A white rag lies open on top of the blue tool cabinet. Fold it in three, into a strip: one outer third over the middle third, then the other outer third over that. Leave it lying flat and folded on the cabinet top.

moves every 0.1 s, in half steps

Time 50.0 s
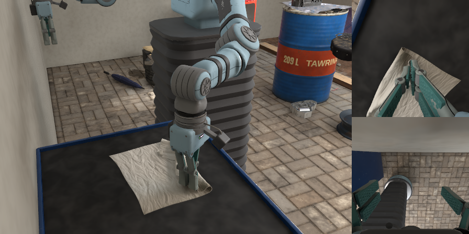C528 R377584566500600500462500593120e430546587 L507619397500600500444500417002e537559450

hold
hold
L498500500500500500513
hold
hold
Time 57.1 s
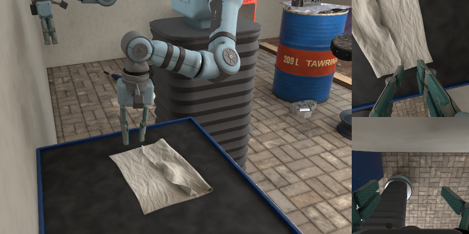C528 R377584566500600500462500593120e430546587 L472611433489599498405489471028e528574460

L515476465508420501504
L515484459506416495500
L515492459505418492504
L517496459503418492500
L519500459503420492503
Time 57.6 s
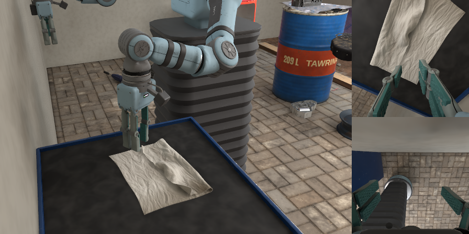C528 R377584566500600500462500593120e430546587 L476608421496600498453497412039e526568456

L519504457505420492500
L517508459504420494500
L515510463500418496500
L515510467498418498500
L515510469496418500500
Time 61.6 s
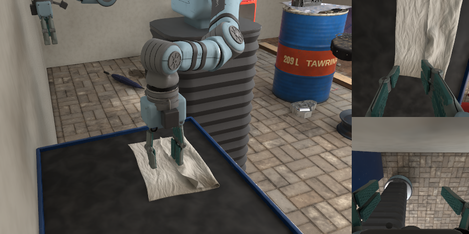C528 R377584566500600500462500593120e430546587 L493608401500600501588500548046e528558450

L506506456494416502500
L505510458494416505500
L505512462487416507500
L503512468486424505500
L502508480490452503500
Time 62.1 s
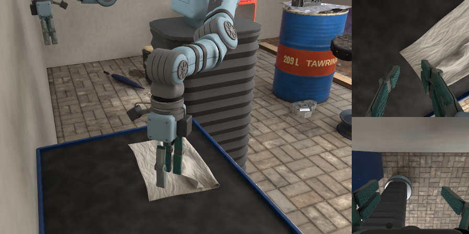C528 R377584566500600500462500593120e430546587 L495611392497600493532507595046e524554449

hold
hold
hold
L486494501496510500500
L470490500494520500500
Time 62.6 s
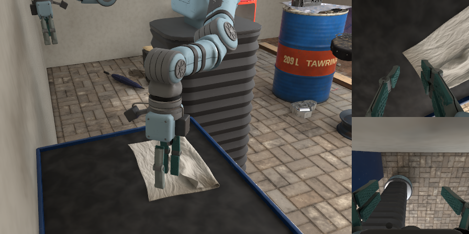C528 R377584566500600500462500593120e430546587 L493610391497600491531510594046e524555449

L464496501492524499500
L466502501490524501500
L480504500492516501500
L494502502
hold
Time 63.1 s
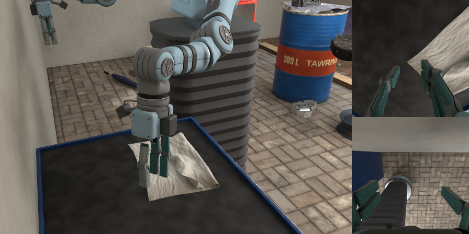C528 R377584566500600500462500593120e430546587 L487610391495599485546515587046e522557451

hold
L502524500500500500474
L500546500
L498546500
L498536500
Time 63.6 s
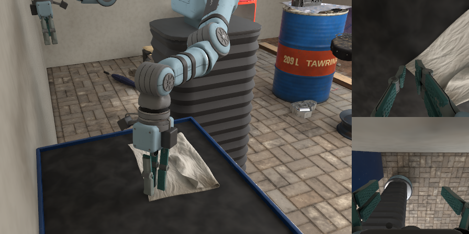C528 R377584566500600500462500593120e430546587 L487619391495599486546515587020e520558452

L500522500
L502512502500498500500
L505506512504498498500
L510504523510500497500
L512506525514500495500
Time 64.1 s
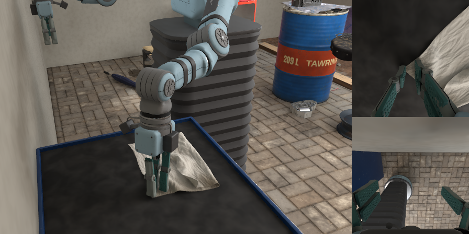C528 R377584566500600500462500593120e430546587 L488621394496599489546512588020e520559452

L510506527514500495500
L510506529515500493500
L512508525513500493500
L507508517508500497500
L503508508504500498490
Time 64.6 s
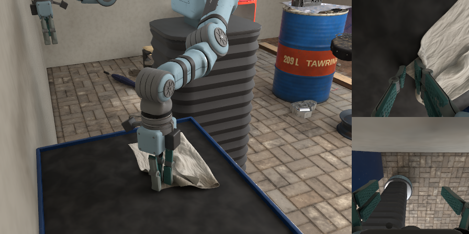C528 R377584566500600500462500593120e430546587 L490621400500600500546500589019e519559452

L502510504502500500490
L502510502502500500500
L502508502502500500497
L502510502
hold
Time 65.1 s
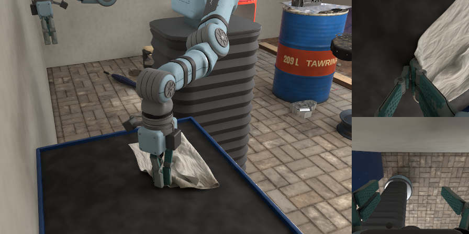C528 R377584566500600500462500593120e430546587 L490622400500600501546499589002e519559452

L502510502
hold
hold
L503476492500510500500
L505444486498522500500
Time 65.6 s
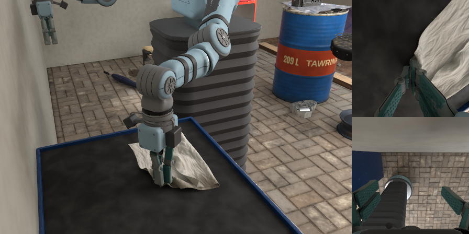C528 R377584566500600500462500593120e430546587 L491620400500600500549500587002e520559452

L511432491500530500500
L522436500500534500500
L531446511500538500500
L539458517502544500500
L546472522502546500500
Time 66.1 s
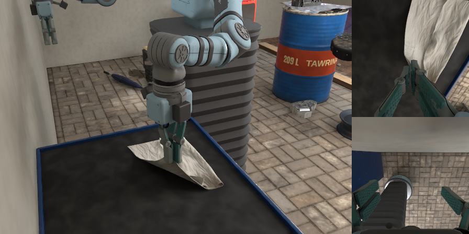C528 R377584566500600500462500593120e430545587 L498604401500600499577501564002e532556449

L548488526502546498500
L548504528502546498500
L546518530504546500500
L540532529504542500500
L532544525504538500500
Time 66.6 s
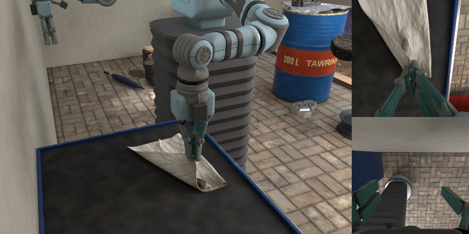C528 R377584566500600500462500593120e430545587 L509609408500600499596500528002e553549448

L523554518504532500500
L515556511502526500500
L508536505500514498500
L502512502
L500500502500502500500
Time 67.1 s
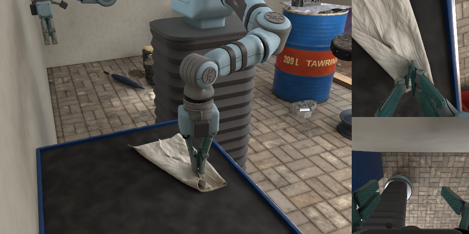C528 R377584565500600500462500593120e430546587 L512618410500600500599500513002e556552450

hold
hold
hold
hold
L500500500500500500518
hold
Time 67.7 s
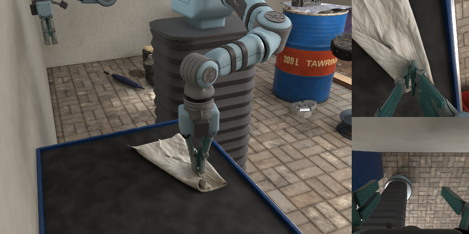C528 R377584566500600500462500593120e430546587 L512618410500600500599500512002e556551450

hold
hold
hold
hold
L500494500500506500500
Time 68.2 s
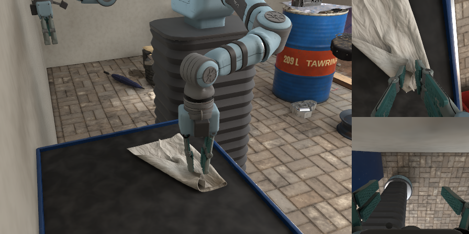C528 R377584566500600500462500593120e430546587 L512618410500600500599500512020e556551450

L498482504500520500500
L491472507500540500505
L485470513500564500500
L481474516500580500508
L476478522502586500500
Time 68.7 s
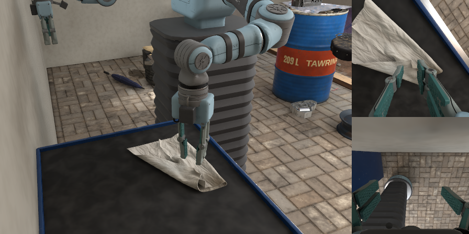C528 R377584566500600500462500593120e430546587 L508611413500600499591500459029e557547449

L472484524502586498500
L468488525500586498500
L466490527500586500505
L466492529502588500500
L464494529502586500503
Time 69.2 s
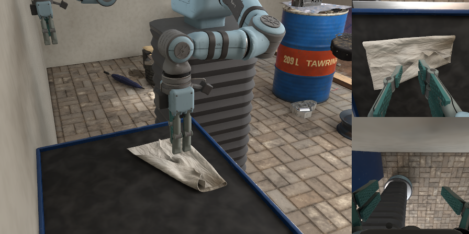C528 R377584566500600500462500593120e430546587 L499608420500600500532500405036e552554450

L464496529500584500500
L464498529500586500503
L463500531502588500500
L463502531502586500503
L463502531502588504500
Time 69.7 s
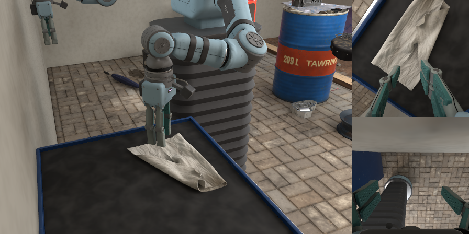C528 R377584566500600500462500593120e430546587 L489608428499600500452500412044e543563453

L466502529501586508500
L466504527501586510500
L468504527499586512500
L468504525495586512500
L470506526493586509500
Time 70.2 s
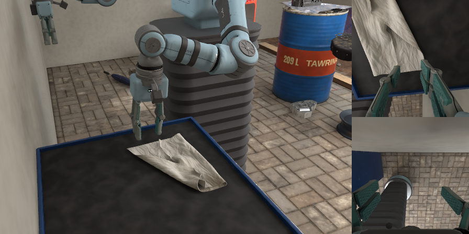C528 R377584566500600500462500593120e430546587 L480609435491600502404492474044e539569456

L472506524494586505500
L472506524496586506500
L474506520497586508500
L481506514499570508500
L489504507500536504500
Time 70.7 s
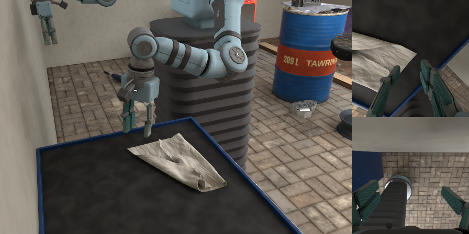C528 R377584566500600500462500593120e430546587 L474610441488599506411487544044e533573459

L498500502500510502500
hold
hold
L491526481493484487476
L485550465488470475500
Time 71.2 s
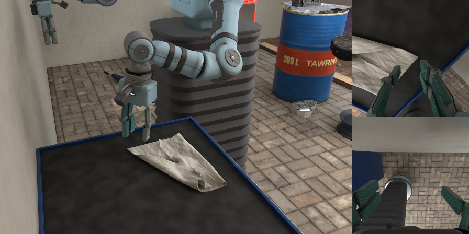C528 R377584566500600500462500593120e430546587 L473614438494600503408493539036e530574461

L488550475491478481500
L495536494
L500524500
L504514500
L504508500498500500500
